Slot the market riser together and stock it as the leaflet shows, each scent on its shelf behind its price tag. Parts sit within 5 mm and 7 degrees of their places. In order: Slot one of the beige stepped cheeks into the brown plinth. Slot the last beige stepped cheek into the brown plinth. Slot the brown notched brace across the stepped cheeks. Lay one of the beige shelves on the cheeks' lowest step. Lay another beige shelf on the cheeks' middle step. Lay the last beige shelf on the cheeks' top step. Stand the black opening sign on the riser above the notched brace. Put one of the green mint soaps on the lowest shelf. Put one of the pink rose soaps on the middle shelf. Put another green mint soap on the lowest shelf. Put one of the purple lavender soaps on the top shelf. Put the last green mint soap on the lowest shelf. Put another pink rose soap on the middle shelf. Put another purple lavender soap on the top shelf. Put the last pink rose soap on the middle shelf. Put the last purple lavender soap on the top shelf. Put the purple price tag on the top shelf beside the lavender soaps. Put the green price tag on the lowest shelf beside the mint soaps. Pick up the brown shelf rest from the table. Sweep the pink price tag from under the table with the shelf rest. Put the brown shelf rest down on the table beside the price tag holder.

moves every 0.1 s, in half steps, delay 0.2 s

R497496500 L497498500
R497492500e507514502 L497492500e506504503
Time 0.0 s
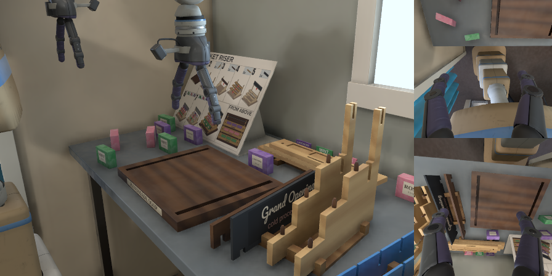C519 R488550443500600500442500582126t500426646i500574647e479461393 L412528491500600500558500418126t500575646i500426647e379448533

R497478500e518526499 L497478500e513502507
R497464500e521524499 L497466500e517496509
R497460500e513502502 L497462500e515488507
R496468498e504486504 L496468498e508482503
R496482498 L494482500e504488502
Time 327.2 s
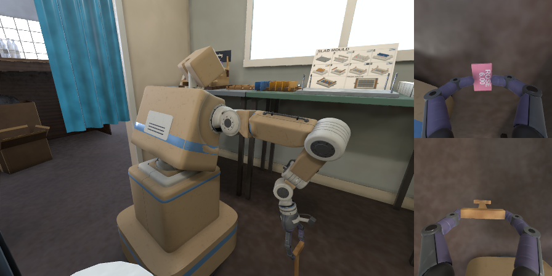C518 R581648385524594475428500430074t500454646i500544646e578535371 L432685575500600500529500596028t500521630i500477630e405566583

L536434493498474501500
L537434490498474501500
L539436485498476501500
L545438483500474500500e533482516
L550440478500474500500e542486517
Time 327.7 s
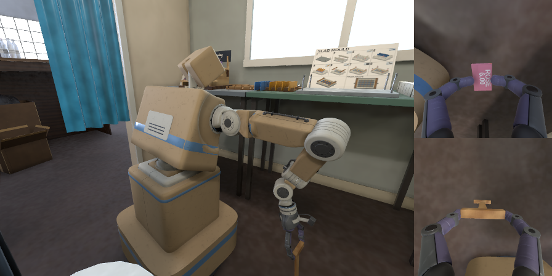C518 R581648385524594475428500430074t500454646i500544646e578535371 L441667573500600500506500600028t500521630i500477630e403558585

L551444476498474501500
L553446472498472501500
L554448470499472503500
L555450467499474503500
L558452464500474500500e587478510
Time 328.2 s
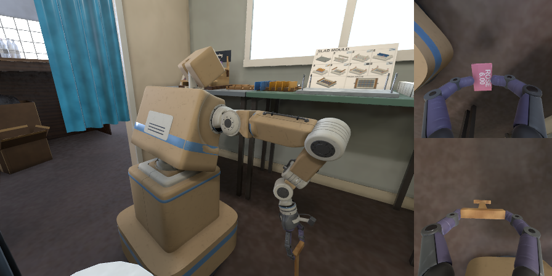C518 R581648385524594475428500430074t500454646i500544646e578534371 L455651568501600500481500598028t500521630i500477630e413554589

L559452461500472500500e597462508
L558452464499472503500e598454501
L557454464498474501500e593448492
L558452464498474501500e591442484
L558454464498474501500e586438478
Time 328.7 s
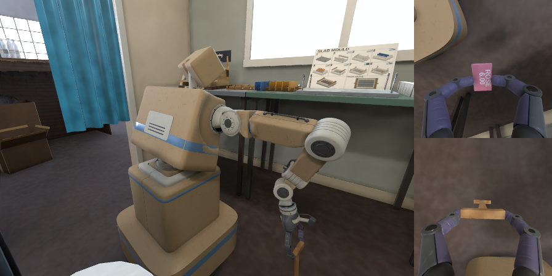C518 R581648385524594475428500430074t500454646i500544646e578534371 L471638558500600500457500590028t500521630i500477630e436547591

L549460468500476500500e570446476
L543464473500480500500e553466477
L532472479498486501500e534482483
L522480486497490499500e519488489
L512488493499494498500
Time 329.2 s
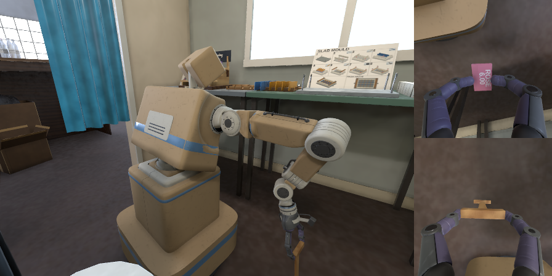C518 R581648385524594475428500430074t500454646i500544646e578534371 L485627549500600501438499579028t500521630i500477630e457533586

hold
hold
hold
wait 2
R500492500 L497494499
R500486500e497494499 L498486501e496502500
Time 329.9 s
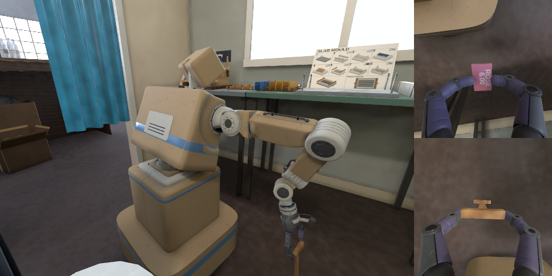C518 R581648385524594475428500430074t500454646i500544646e578534371 L489625547500600500434500575028t500521630i500477630e460531584

R500478500e496488495 L500478500e491498500
R499472498e495480493 L500472500e492488497
R497466499e493476494 L498466501502500499500e491482495
R498460501e492470492 L500460500e491474493
R500452500501500497500e492464491 L500452500e491464493
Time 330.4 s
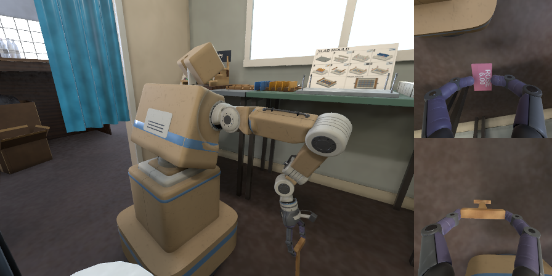C518 R581643385524594475428500430074t500454646i500544646e577531370 L489620547500600500434500575028t500521630i500477630e458529584

R500448500e492458492 L499448498e489464494
R500442500500500500500e493456494 L497444499e489460494
R499448498e492462492 L498450501e491460493
R500456500e492470492 L498456501e491464493
R499456498e492468492 L500454500e491462493
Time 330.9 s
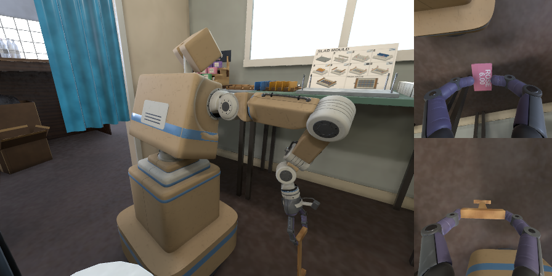C518 R581630385525594476428501430074t500454646i500544646e575520368 L489606547500600501434500575028t500521630i500477630e455519582

R497452499e492466492 L500454500e492460492
R497452499e492466492 L497456499e492460492
R499450498e493464494 L497452499e492460492
R500450500e493464494 L498448501e492458492
R497452499e493466494 L497452499e493460494
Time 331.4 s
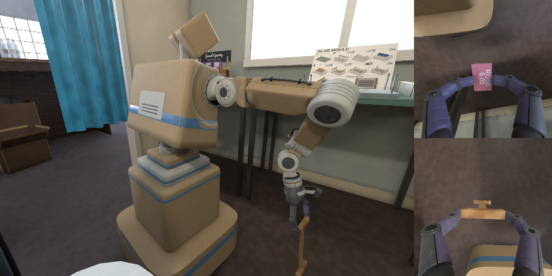C518 R581618385524594476428501430074t500454646i500544646e573510366 L489594547500600501434500575028t500521630i500477630e453508580

R497456499e493468494 L497456499e495462493
R498458501e493470494 L498460501e495464493
R497454499e493468494 L500456500e495462493
R499454498e494466496 L497456499e495462493
R500458500e494470496 L497460499e495464493
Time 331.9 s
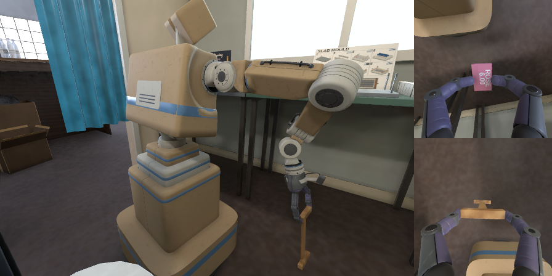C518 R581606385524594476428501430074t500454646i500544646e571499365 L489582548500600501434500575028t500521630i500477630e451497579

R500454500e494468496 L498456501e495460493
R497452499e494464496 L500452500e495458493
R497452497e494464496 L497452499e495458493
R499452498e497466497 L497456499e495462493
R499456498e497468497 L498458501e496464495
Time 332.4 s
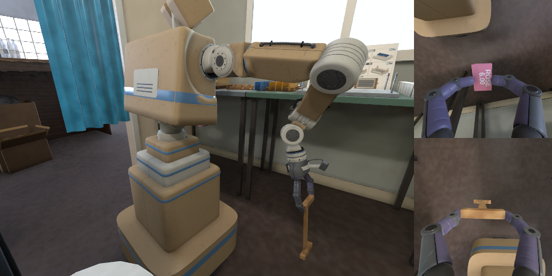C518 R581594385524594476428501430074t500454646i500544646e570489363 L489570547500600501434500575028t500521630i500477630e449486577

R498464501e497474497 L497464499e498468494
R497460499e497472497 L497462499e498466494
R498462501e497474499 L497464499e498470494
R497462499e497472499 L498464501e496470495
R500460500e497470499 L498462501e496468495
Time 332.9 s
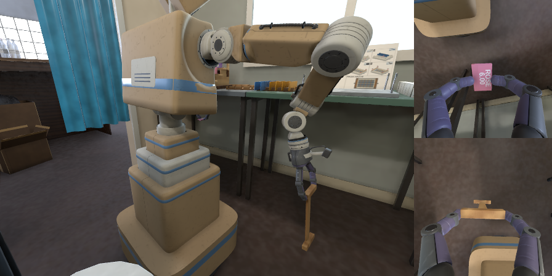C518 R581583385524594476428501430074t500454646i500544646e568480362 L489560547500600501434500575028t500521630i500477630e448476576

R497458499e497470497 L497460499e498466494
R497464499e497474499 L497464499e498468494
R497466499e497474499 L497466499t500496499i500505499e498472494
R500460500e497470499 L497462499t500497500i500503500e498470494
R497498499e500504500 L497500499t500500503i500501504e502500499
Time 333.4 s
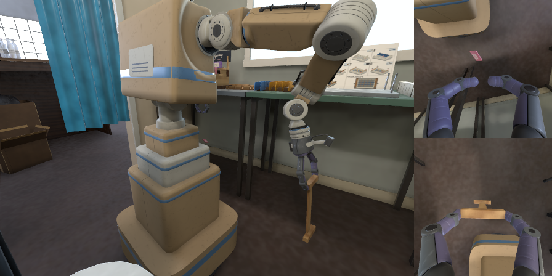C518 R581574385524594476428501430074t500454646i500544646e568471362 L489551547500600501434500575014t500516627i500485627e447468574

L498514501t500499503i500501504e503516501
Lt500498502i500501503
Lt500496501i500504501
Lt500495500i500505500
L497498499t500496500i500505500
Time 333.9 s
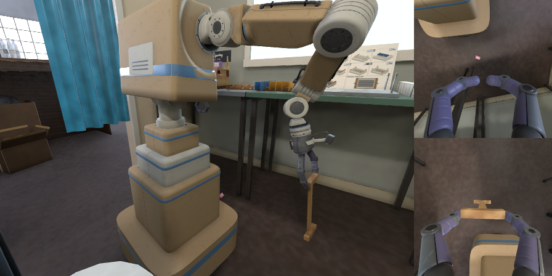C518 R581573385524594476428501430074t500454646i500544646e567470361 L489550547500600500434500575010t500513630i500487631e447466574

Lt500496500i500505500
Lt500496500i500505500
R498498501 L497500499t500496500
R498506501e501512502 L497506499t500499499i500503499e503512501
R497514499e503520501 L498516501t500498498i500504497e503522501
